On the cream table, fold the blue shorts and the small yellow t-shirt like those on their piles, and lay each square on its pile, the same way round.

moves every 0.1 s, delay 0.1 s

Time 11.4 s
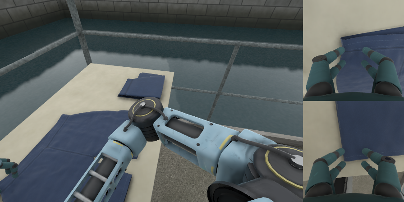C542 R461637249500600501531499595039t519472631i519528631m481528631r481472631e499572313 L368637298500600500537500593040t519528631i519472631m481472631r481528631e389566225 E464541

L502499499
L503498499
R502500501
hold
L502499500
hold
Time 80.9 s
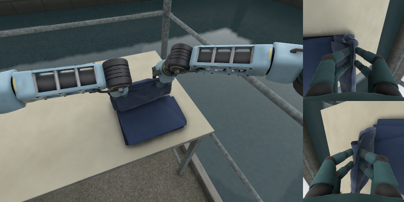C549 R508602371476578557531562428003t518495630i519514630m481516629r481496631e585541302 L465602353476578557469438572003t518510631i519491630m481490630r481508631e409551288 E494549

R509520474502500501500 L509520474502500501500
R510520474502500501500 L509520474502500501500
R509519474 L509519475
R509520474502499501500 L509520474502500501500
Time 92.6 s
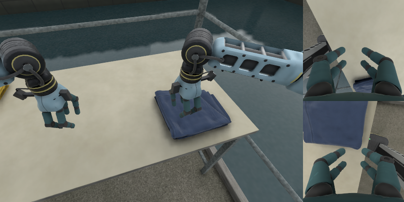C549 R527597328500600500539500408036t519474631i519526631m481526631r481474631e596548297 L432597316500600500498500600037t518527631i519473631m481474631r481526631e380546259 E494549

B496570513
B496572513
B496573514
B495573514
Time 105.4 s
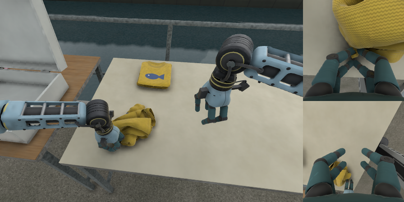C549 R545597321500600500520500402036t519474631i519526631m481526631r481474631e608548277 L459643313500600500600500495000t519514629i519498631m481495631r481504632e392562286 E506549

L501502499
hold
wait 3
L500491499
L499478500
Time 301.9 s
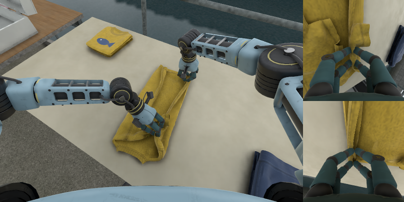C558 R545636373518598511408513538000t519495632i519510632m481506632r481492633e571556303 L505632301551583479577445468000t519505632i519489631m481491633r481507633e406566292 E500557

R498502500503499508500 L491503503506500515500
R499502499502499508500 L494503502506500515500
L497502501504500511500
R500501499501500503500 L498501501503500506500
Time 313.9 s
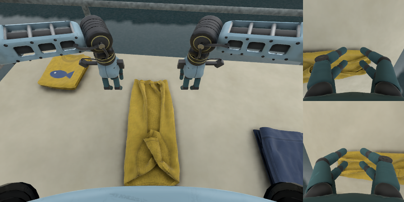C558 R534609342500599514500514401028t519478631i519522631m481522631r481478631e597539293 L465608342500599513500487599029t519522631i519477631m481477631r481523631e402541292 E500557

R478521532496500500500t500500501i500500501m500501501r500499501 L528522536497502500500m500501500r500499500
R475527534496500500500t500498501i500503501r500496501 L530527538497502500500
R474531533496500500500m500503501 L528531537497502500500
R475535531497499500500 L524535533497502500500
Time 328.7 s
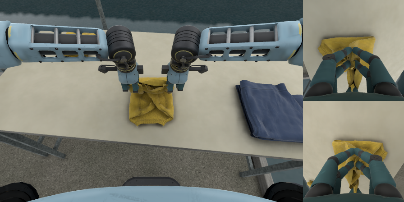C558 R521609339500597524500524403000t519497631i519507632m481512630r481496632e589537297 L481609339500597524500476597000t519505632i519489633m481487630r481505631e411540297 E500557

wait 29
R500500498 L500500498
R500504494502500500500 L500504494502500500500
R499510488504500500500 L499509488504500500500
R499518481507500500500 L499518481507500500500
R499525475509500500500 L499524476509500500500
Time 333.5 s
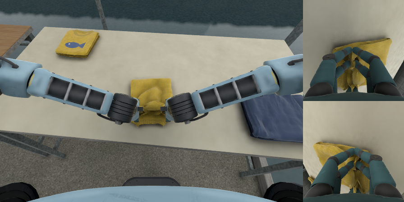C558 R520632323500588547501547412000t519497631i519507632m481512630r481495632e588548298 L480632323500588547500453588000t519505632i519489633m481487630r481505631e411551298 E500557

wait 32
R500503496497500500500 L500503497497500500500
R500506492495500500500 L501506495494500500500
R500508489492500500500 L501508494492500500500
R499508489492500500500 L501508494492500500500
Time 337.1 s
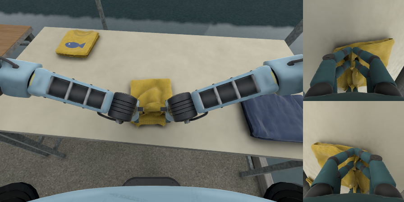C558 R520633322500590544501544410000t519497631i519507632m481512630r481495632e588549298 L480633322500590543500457590000t519505632i519489633m481487630r481505631e411551298 E500557

R499506492494500500500
hold
hold
hold
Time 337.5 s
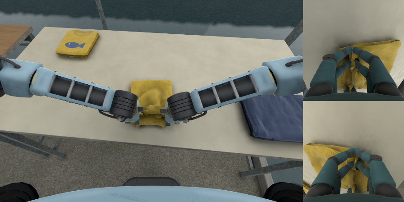C558 R520635320500593538501538407000t519497631i519507632m481512630r481496632e588550299 L481635321500593538500462593000t519505632i519489633m481487630r481505631e412552298 E500557

hold
hold
hold
R501500499
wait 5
R500499499499500500500t500522486i500466476 L500500499499500500500i500537476
R500499500498500500500t500513491i500476484m500478488r500522485 L500500499497500500500t500485490i500527484m500521489r500480486
R500499500496500500500t500491498i500501495m500499497r500497496 L500500499496500500500t500507497i500503495m500501498r500503497
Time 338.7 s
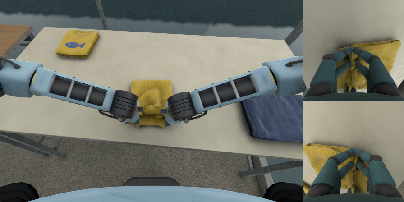C558 R520635320500593537501537407000t519497631i519507632m481512630r481496632e588550298 L481635321500593538500462593000t519505632i519489633m481487630r481505631e412552298 E500557

R500499500495500500500t500477500i500521499m500516501r500477499 L500499499495500500500t500522499i500483498m500485501r500523500
R500498499494500500500i500525500m500521501r500473499 L500499499495500500500t500522500i500477499m500480502r500527500
R499498499494500500500t500479501m500522502r500473500 L500498499494500500500t500523501i500476501m500479502r500527501
R499498500494500500500m500511500r500487500 L501498500494500500500t500511500i500488500m500489501r500513500
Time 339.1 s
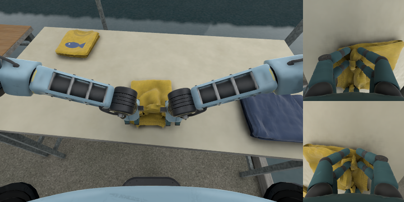C558 R520635320500595533501533405023t519480631i519519631m481521630r481481631e589549298 L481635321500594533500467594025t519521631i519480631m481478630r481519631e411552297 E500557

R499499500494500500500m500503500r500496500 L501498500494500500500i500496500m500497500r500504500
R500499500494500500500 L501498500494500500500t500501500r500499500
R500498499494501500500 L500498500494500500500t500499500e502497501
R500498499494500500500 L500498499494500500500
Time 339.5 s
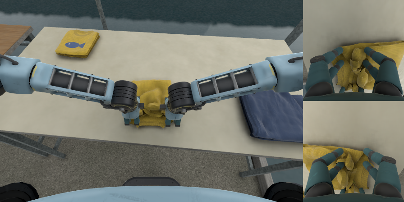C558 R520635320500597526501526403046t519469631i519531631m481532631r481468631e588549298 L481635321500597526500474597047t519532631i519468631m481468631r481532631e411551297 E500557

R500498499494500500500 L500498499494500500500
R500498500494500500500 L500499499494500500500
R500499500495500500500 L500499500494500500500
R500499500495500500500 L501499499494500500500
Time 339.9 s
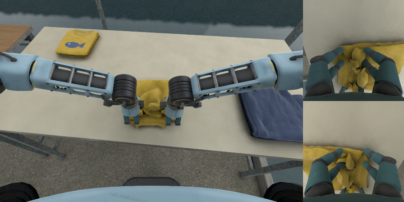C558 R520634320500598519500519402046t519469631i519531631m481531631r481469631e589548298 L481634321500598519500481598046t519531631i519469631m481469631r481531631e412550298 E500557

R499499500494500500500 L501498500495500500500
R499498500494500500500 L500498499495500500500
R499498500494500500500 L500498500495500500500
R500499499495500500500 L500499499495500500500
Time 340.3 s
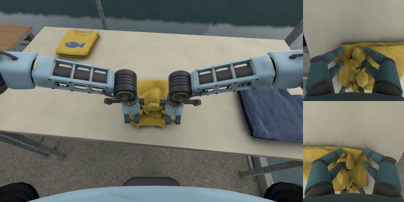C558 R520634320500599512500512401046t519469631i519531631m481531631r481469631e588549298 L481634321500599512500488599046t519531631i519469631m481469631r481531631e412550298 E500557

R500499499 L500499499496500500500
R500499499498500500500
hold
hold
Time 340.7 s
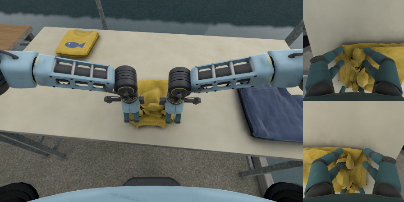C558 R520634320500600507501507400046t519469631i519531631m481531631r481469631e588549298 L481634321500600507500493600046t519531631i519469631m481469631r481531631e412551298 E500557

hold
hold
R500499500497500500500 L500499500497500500500
R499498501494500500500 L500498501494500500500
R499497502490500500500e494501503 L501497502489500500500
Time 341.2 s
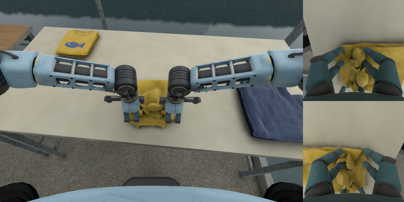C558 R520634320500600505500505400046t519469631i519531631m481531631r481469631e588549299 L481633321500600506500494600046t519531631i519469631m481469631r481531631e412551298 E500557

R499497502486500500500 L502497503486500500500
R499497502484500500500 L502497503484500500500
R499497501483500500500 L503497501483500500500
R499497500483500501500 L503497500483500500500
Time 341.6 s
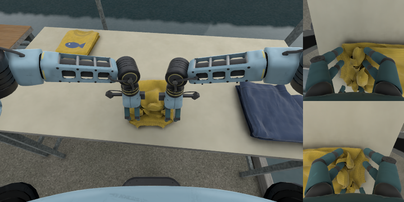C558 R519633320500599489500489401046t519469631i519531631m481531631r481469631e586550299 L481633321500599490500510599046t519531631i519469631m481469631r481531631e415552299 E500557

R500497497483500500500 L503497496483500499500
R500498491483500500500 L502498490483500500500
R500499484484500500500 L501499484484500500500
R500500479489500500500 L500501479489500500500
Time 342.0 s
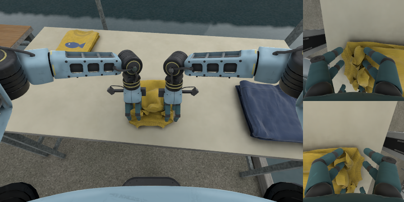C558 R519632318500595467501467405046t519469631i519531631m481531631r481469631e582554300 L482632319500595467500533595046t519531631i519469631m481469631r481531631e419556300 E500557

R500501476494500500500 L500501477
R500501475 L499501475498500500500
R500501475 L499501475
R500501479 L499501479
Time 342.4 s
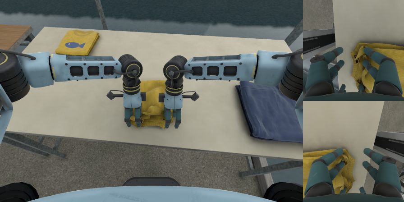C558 R519633311500593463501463407046t519469631i519531631m481531631r481469631e583555300 L482632312500593463500537593046t519531631i519469631m481469631r481531631e418557300 E500557

R500501484 L500501484
R500500491 L500500490
R500500495
hold
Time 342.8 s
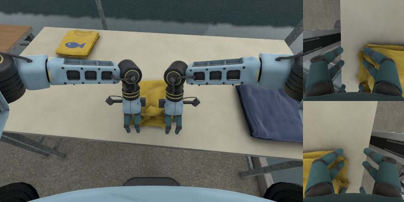C558 R519633306500593463501463407046t519469631i519531631m481531631r481469631e585555299 L482633307500593463500537593046t519531631i519469631m481469631r481531631e416557299 E500557

hold
hold
R500491500503500500500t500505500i500495500m500495500r500505500 L499491500503500500500t500495500i500505500m500505500r500495500
R500483501507500500500 L498483501507500500500
R500478505513500500500 L497479504513500500500
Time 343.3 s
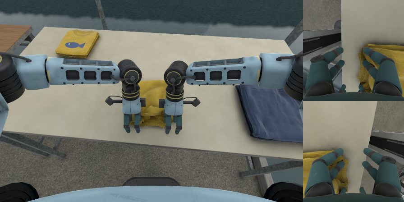C558 R519632306500593464500464407043t519471631i519530631m481529631r481470631e585554299 L482632307500593464500536593043t519529631i519470631m481470631r481530631e415556299 E500557

R500481509517500500500t500505499i500492499m500492499r500508499 L496481508517500500500t500495499i500507499m500508499r500492499
R501487518520500500500t500501500i500499500m500499500r500501500e506480497 L496487517520500500500t500487497i500519495m500520495r500481495e492481498
R500492525521500500500 L497492524521500500500t500501500i500501500m500501500r500499500
R501496527519500500500 L498496526519500500500t500503501m500496501r500504501
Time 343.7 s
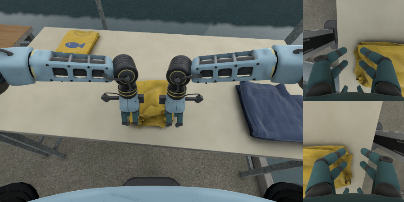C558 R519626311500599483501483401033t519475631i519524631m481524631r481476630e588548299 L481626311500599483500517599022t519520630i519481629m481482630r481518629e412550298 E500557

R501498524515500500500 L498498522515500500500i500491502m500490502
R501499515510500500500 L499499514510500500500
Lt500501500
R500499502
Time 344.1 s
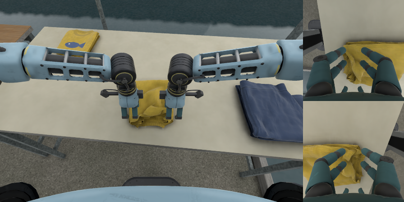C558 R520625319500600499500499400035t519474631i519526631m481526631r481474631e589545298 L480625319500600499500501600034t519525631i519475631m481475631r481525631e411547297 E500557

L500499500
hold
hold
R497500504497500500500 L497500499
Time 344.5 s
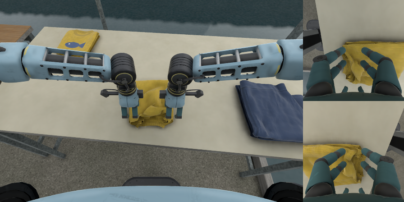C558 R520625319500600500500500400035t519474631i519526631m481526631r481474631e588545298 L480625319500600500500500600035t519526631i519474631m481474631r481525631e411547297 E500557

R493500510493500500500 L493499500
R488501517489500500500 L488499501
R484501521485500500500 L484499502
R482502522483500500500 L483499501
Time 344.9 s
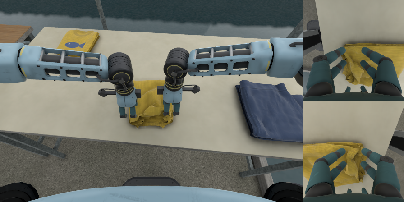C558 R517626323500600491500491400035t519474631i519526631m481526631r481474631e585546300 L478625320500600500500500600035t519526631i519474631m481474631r481525631e409547296 E500557

R481503520483500500500 L483499501
R480508517482500501500 L483498501
R479513512483500501500 L484498501
R484514503486500501500 L487498500
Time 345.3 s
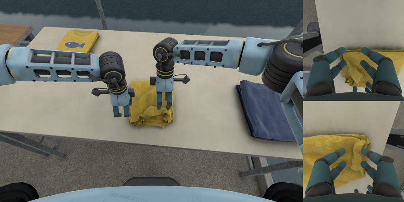C558 R511627329501595470501470405035t519474631i519526631m481526631r481474631e573552303 L472625320500600500500500600035t519526631i519474631m481474631r481525631e405547294 E500557

R490511493490500500500
R496507481 L497499499
R500504472
R501503468
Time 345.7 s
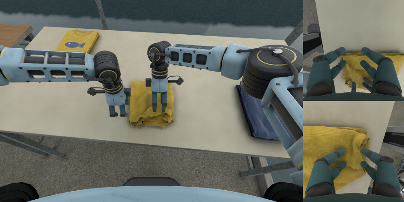C558 R507631326501591459501459409035t519474631i519526631m481526631r481474631e564558304 L470624320500600500500500600035t519526631i519474631m481474631r481525631e402546292 E500557

R502502468
R501502470
R501502470
R500502470
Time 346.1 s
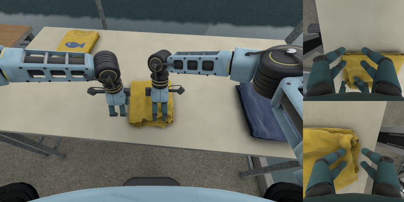C558 R507632315501592460501460408035t519474631i519526631m481526631r481474631e571557303 L469624321500600500500500600035t519526631i519474631m481474631r481525631e402546292 E500557

R500501470
R501500475
R501499480
R501499488
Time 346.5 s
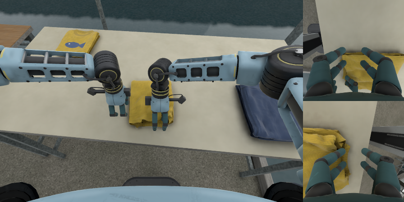C558 R507632307500592460501460408036t519474631i519526631m481526631r481474631e574557303 L469624321500600500500500600035t519526631i519474631m481474631r481525631e402546292 E500557

hold
hold
hold
R502493500503500500500t500502499i500496499m500497499r500503499 L503500499t500498499i500503499m500504499r500496499
R505486501507500500500t500506499i500491498m500491498r500508498 L506501498t500492498i500512497m500513497r500487497
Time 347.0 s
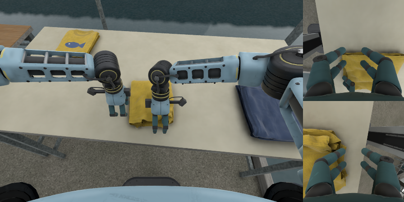C558 R507632305500591459501459409036t519474631i519526631m481526631r481474631e575556303 L469624321500600500500500600035t519526631i519474631m481474631r481525631e402546292 E500557

R510482505512500500500t500502500i500496500m500497500r500503500 L510502498t500497499i500505499m500505499r500495499
R514483510516500500500t500505499i500492498m500492499r500508499e518477496 L514503498t500491498i500514497m500514496r500486496
R518489518519500500500t500498501i500504501m500504501r500497501e520478494 L517504498t500502502i500496502m500495502r500505502
R520495525520500500500r500497501e517482494 L520505498r500506502
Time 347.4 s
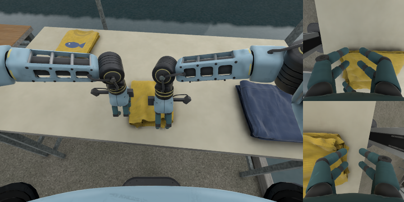C558 R511627308500596473500473404024t519479630i519519630m481520630r481480630e579551302 L473625320500600500500500600019t519519629i519484629m481484629r481515629e404547294 E500557

R520500527519500500500m500505501 L520507497
R517504526517499500500t500498500 L518509497500499500500t500502500
R512509519513497500500 L514511497
R508513512509497500500 L509511497500498500500
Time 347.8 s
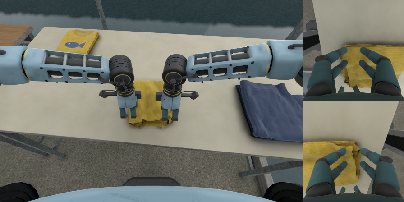C558 R517627317500600494501494400032t519476631i519524631m481524631r481476631e585546300 L479628320500600500499500600029t519523631i519478631m481477631r481523631e410548297 E500557

R504511504505497500500 L504508498
R501506501
hold
hold
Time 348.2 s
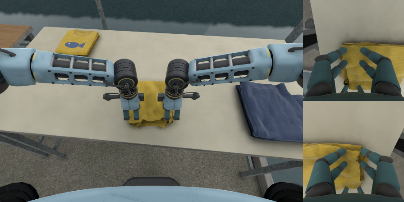C558 R518631320500600500504500400032t519475631i519524631m481524631r481476631e586547299 L481631319500600500498500600029t519523631i519477631m481477631r481523631e412550298 E500557

hold
R500505499 L501505499
R499511499 L501511499
R499515499 L502515499e504504502
R498516499 L502516499
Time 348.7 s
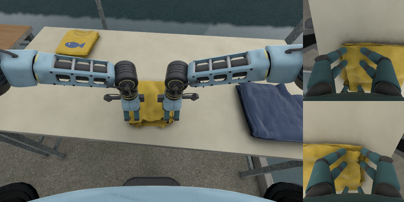C558 R518633320500600500504500400032t519475631i519524631m481524631r481476631e586548299 L481633319500600500498500600029t519523631i519477631m481477631r481523631e412551298 E500557

R499516499 L501516499
R499515499 L501515499
R499511499 L501511498
hold
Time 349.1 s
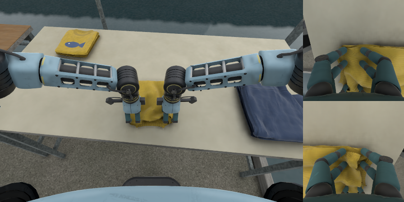C558 R517638320500600500504500400032t519476631i519524631m481524631r481476631e584550300 L482637320500600500498500600029t519523631i519477631m481477631r481523631e414552299 E500557

hold
Rr500499501 Li500499500m500499500
hold
Rm500501500
Rt500504500i500495500m500495500r500503501 Lt500496500i500505500m500504500r500496500
hold
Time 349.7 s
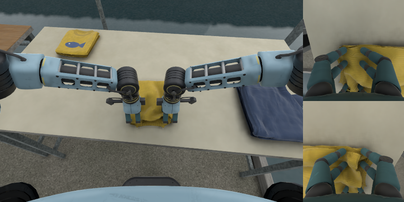C558 R517638321500600501504501400032t519476631i519524631m481524631r481476630e584551301 L482637320500600501498499600030t519523631i519477631m481478631r481523631e414553299 E500557

Rt500504500r500503501 Lt500496500
Rt500504500i500495500m500495500r500504501 Lt500495500i500505500m500504500
Rt500504500i500495500m500495500 Li500505500r500497501
Rt500504500i500495500 Lt500495500i500505500m500504501r500501501
